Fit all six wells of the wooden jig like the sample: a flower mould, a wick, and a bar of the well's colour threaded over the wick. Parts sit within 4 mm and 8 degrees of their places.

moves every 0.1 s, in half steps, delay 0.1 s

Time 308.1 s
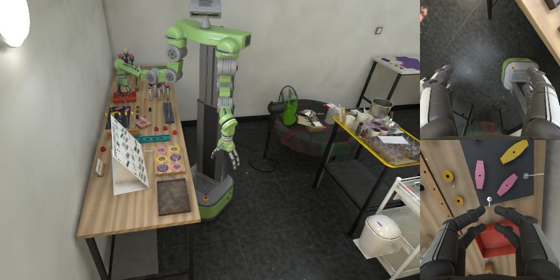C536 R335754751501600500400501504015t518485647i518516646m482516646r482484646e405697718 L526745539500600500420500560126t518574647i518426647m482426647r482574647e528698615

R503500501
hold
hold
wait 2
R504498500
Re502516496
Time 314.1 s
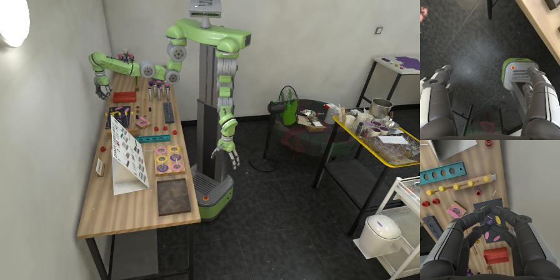C536 R332707651501600501400501502000t518495647i518508647m482507646r482493646e401666676 L526745539500600500420500560126t518574647i518426647m482426647r482574647e528698615

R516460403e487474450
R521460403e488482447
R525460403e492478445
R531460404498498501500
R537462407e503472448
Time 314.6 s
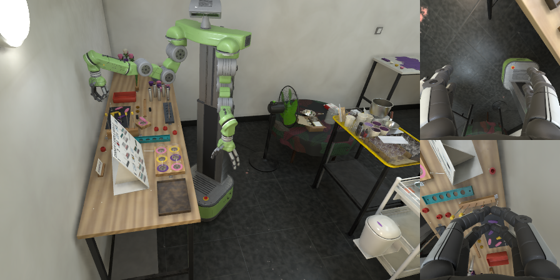C536 R337697624500600501400500502000t518495647i518508647m482507646r482493646e399658662 L526745539500600500420500560126t518574647i518426647m482426647r482574647e528698615

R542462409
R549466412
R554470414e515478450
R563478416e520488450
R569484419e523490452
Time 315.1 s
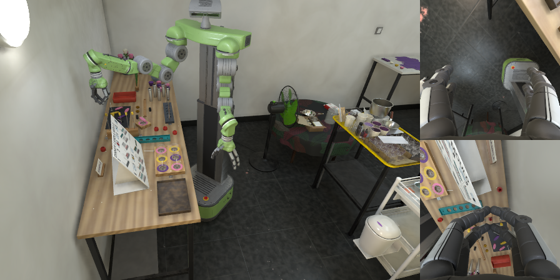C536 R350688599500600501400500501000t518495647i518508647m482507646r482493646e403651649 L527745539500600500420500560126t518574647i518426647m482426647r482574647e528698615

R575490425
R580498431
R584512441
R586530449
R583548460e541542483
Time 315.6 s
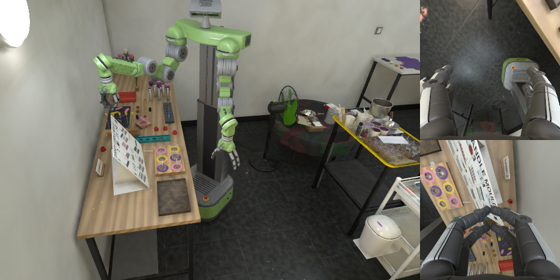C536 R371689580500600501400500501000t518495647i518508647m482507646r482493646e413651640 L527745539500600500420500560126t518574647i518426647m482426647r482574647e528698615

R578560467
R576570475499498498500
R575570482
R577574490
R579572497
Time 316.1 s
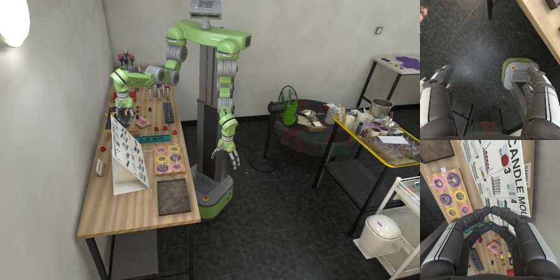C536 R393706572500600500400500500000t518495647i518508647m482507646r482493646e425666640 L527745539500600500420500560126t518574647i518426647m482426647r482574647e528699615

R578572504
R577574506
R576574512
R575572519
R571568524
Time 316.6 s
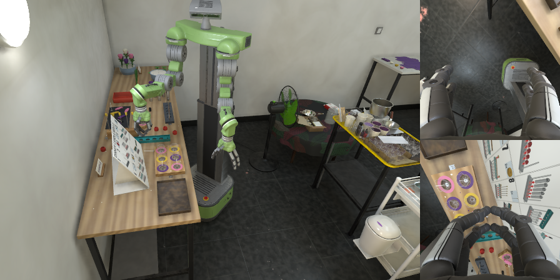C536 R414726573500600500400500500000t518495647i518508647m482507646r482493646e436680647 L527745539500600500420500560126t518574647i518426647m482426647r482574647e528699615

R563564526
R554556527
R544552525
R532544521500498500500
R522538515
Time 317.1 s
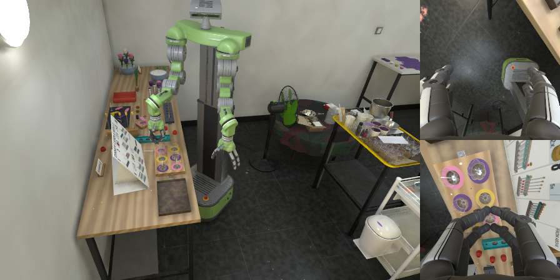C536 R429743579500600500400500500000t518495647i518508647m482507646r482493646e442690655 L527745539500600500420500560126t518574647i518426647m482426647r482574647e528699615

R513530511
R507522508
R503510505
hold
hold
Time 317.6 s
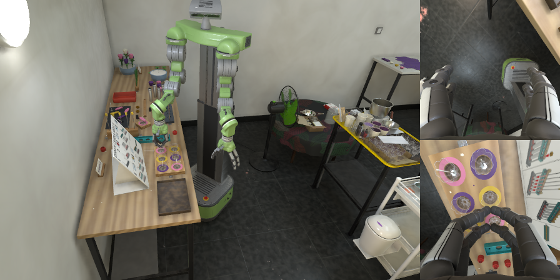C536 R431749581500600500400500499000t518495647i518508647m482507646r482493646e443692657 L527745539500600500420500560126t518574647i518426647m482426647r482574647e528699615

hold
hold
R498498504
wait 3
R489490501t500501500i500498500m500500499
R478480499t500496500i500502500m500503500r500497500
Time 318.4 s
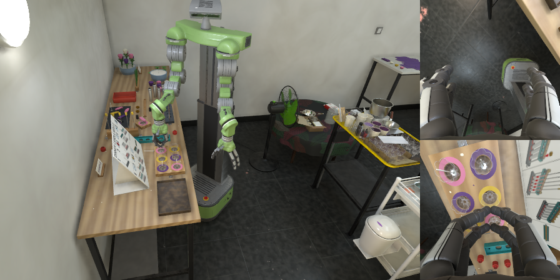C536 R431748581500600500400500499000t518495647i518508647m482507646r482493646e443692657 L527745539500600500420500560126t518574647i518426647m482426647r482574647e528699615

R465468495t500492500i500506500m500507501r500493501
R455460494t500491500i500507500m500507501r500492501
R441446494t500493500i500506500
R430438498m500503500r500497500
R422430501500502500500
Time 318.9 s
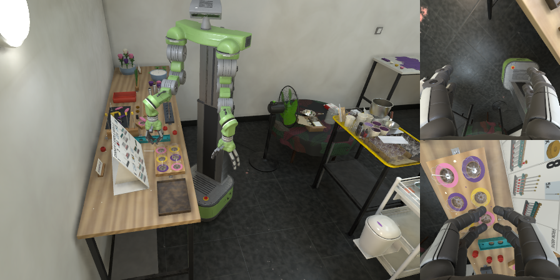C536 R419738578500600500400500499014t518485647i518515647m482514647r482485647e437685652 L527745539500600500420500560126t518574647i518426647m482426647r482574647e528699615

R419428507
R418426514
R419426519
R422426524
R421428531
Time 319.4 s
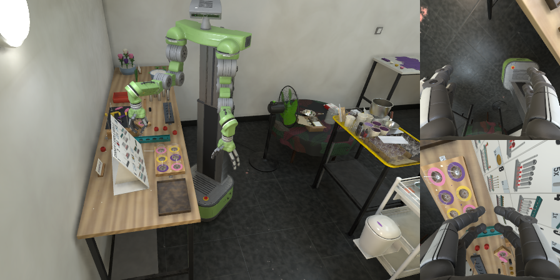C536 R397718581500600500400500500015t518484647i518515647m482515647r482485647e427672649 L527745539500600500420500560126t518574647i518426647m482426647r482574647e528699615

R421432538
R419438544
R418450554
R417462564
R418474570500502500500
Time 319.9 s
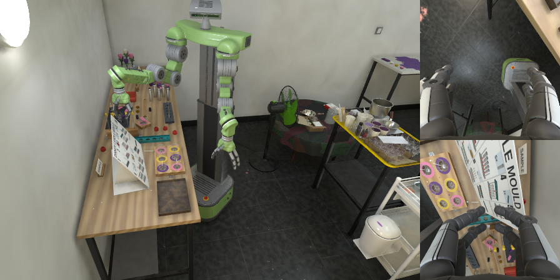C536 R375703592500600500400500500015t518484647i518515647m482515647r482485647e417661653 L527745539500600500420500560126t518574647i518426647m482426647r482574647e528699615

R422482577
R428492583
R432498587
R436510590
R441518591
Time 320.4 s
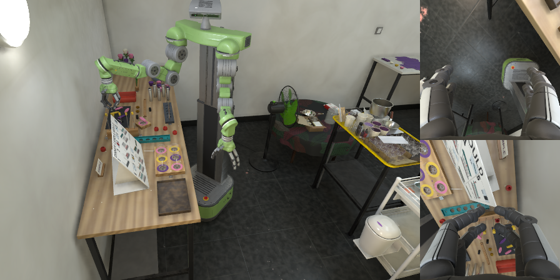C536 R355700613501600500400501501015t518484647i518515647m482515647r482485647e409661663 L527745539500600500420500560126t518574647i518426647m482426647r482574647e528699615

R449528592501502502500
R454534593
R457538594
R461540594
R465542596
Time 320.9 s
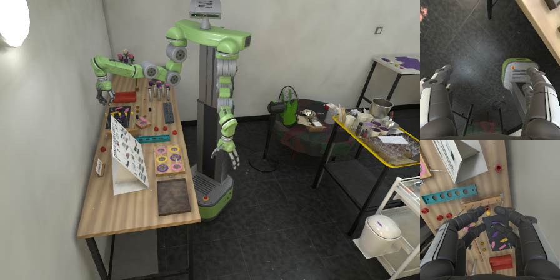C536 R341709637500600500400500502015t518484647i518515647m482515647r482485647e405669674 L526745539500600500420500560126t518574647i518426647m482426647r482574647e528699615

R468540597
R469540598
R470540597
R471540599
R473540598
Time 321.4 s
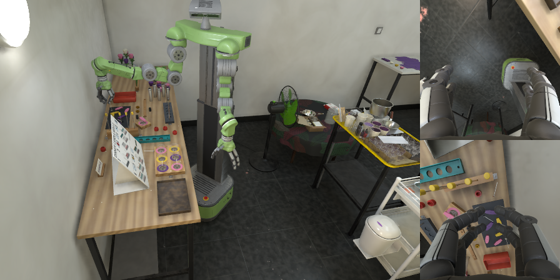C536 R331720663500600500400500502015t518484647i518515647m482515647r482485647e403677685 L526745539500600500420500560126t518574647i518426647m482426647r482574647e528699615

R473540598501502502500
R473540598
R476540599
R476540599
R473538598
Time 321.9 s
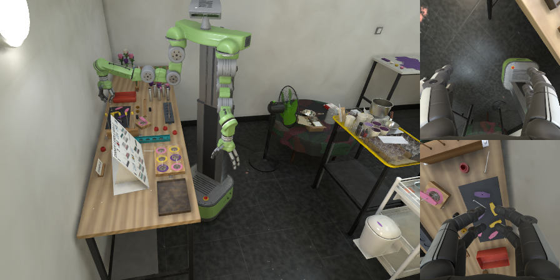C536 R324732690500600500400500503015t518484647i518515647m482516647r482485647e398684695 L526745539500600500420500560126t518574647i518426647m482426647r482574647e528699615

R473540598
R475540597
R475538597
R475536593501502502500
R476534587
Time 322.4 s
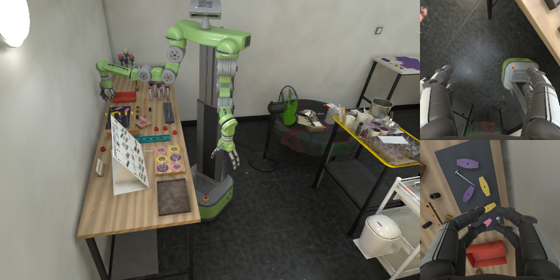C536 R316743716500600500400500503015t518484647i518515647m482516647r482485647e391686706 L526745539500600500420500560126t518574647i518426647m482426647r482574647e528699615

R479530576
R483526563
R487524549
R491524537
R495520524
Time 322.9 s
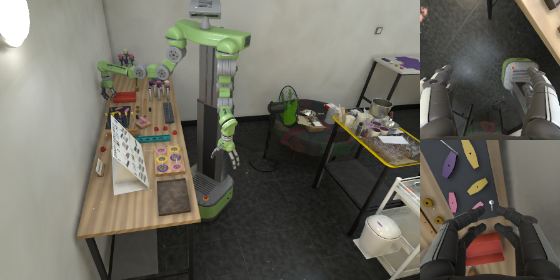C536 R310751734500600500400500503015t518484647i518515647m482516647r482485647e384685715 L526745539500600500420500560126t518574647i518426647m482426647r482574647e528699615

R499516514
hold
R501500502
hold
hold
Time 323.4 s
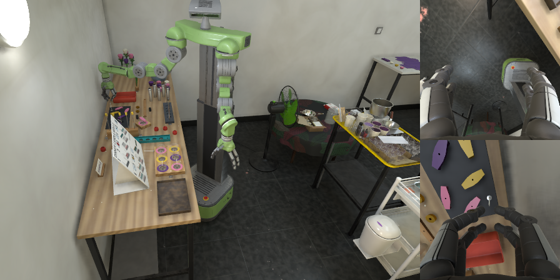C536 R309754737500600500400500503015t518484647i518515647m482516647r482485647e383685716 L526745539500600500420500560126t518574647i518426647m482426647r482574647e528699615

hold
hold
R504498500
R505498497
hold
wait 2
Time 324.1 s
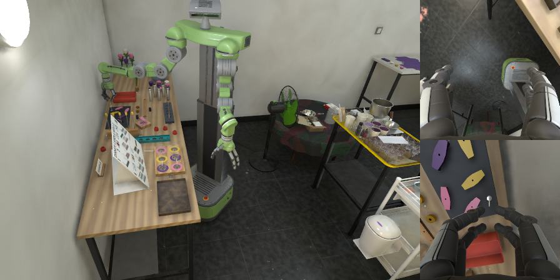C536 R310755736500600500400500503015t518484647i518515647m482516647r482485647e384685715 L526745539500600500420500560126t518574647i518426647m482426647r482574647e528699615

R504506500
R504516500
R504526500
R504528500
R502524499
